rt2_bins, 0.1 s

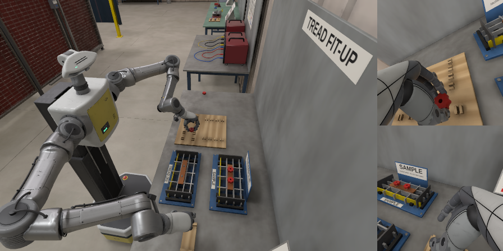R 628 -401 152, -5 50 -87, 99 10 0, 21, tips 14 25 134, 17 77 136, 7 47 80, -11 43 71. L 567 181 96, 0 0 -100, -92 -39 0, 23, tips 15 -31 134, 26 -71 135, 7 -71 135, -11 -47 60. Base. Camera 730 -753 959, -14 74 -66, 99 16 -3

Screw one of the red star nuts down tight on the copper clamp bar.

0 128 128 128 128 128 128 202 128 128 128 128 128 128 128 128 128 128 128 128 128 110 128 128 127 129 234 128 128 129 128 128 128 128 128 128 128 128 128 128 128 128
